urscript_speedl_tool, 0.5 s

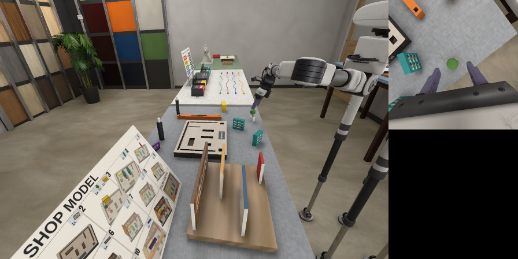R 355 440 1047, -25 95 19, 59 0 81, 63. Base. Camera 549, -2 49 87, 100 5 0

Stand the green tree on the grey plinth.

speedl(in_tool([-0.006, -0.005, 0.029, 0.00, 0.00, 0.00]), a=5)
rq_move(109)
set_base([0.000, 0.000, 0.000])
